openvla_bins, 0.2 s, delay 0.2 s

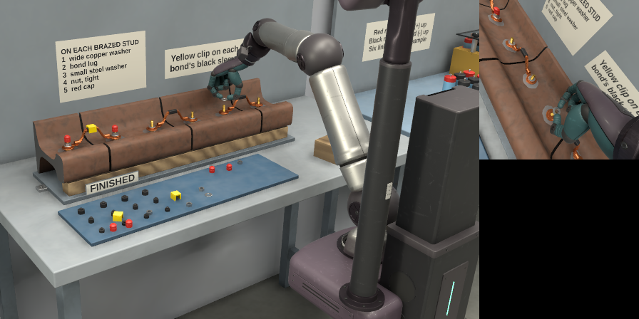R -45 -171 1835, -4 91 41, -93 -19 33, 6, tips 17 29 108, 18 56 109, 7 44 66, -10 42 58, -22 41 53. Base. Camera 1539, 4 -91 -41

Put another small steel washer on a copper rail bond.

127 128 128 129 128 128 9 128 128 128 128 128 129 128 127 129 128 127 129 128 128 128 128 128 128
